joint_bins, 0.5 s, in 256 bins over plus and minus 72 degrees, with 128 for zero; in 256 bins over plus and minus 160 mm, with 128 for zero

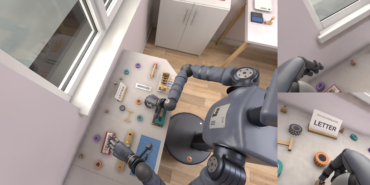R joints 53 15 -79 111 11 -101 98, 485 29 806, 15 14 -98, 96 -27 10, 4, tips 15 32 124, 16 56 125, 7 44 70, -10 40 62, -21 39 57. L joints 5 45 11 126 47 -67 22, 519 321 933, 36 -22 -91, -93 1 -37, 96, tips 15 12 123, 21 -106 124, 4 -106 125, -13 -107 122, -28 -104 102. Torso joints 623. Base. Camera 407 282 1720, 18 -32 -93, -90 -44 -2

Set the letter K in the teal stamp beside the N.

135 136 129 137 140 139 114 0 128 128 128 128 128 128 128 128 125 128 128 126 128 129 125 128 128 128 128 128 128 128 255 128 128 128 128 128 128 128 128 128 128 128 128 128 128 128 128 128 128 128
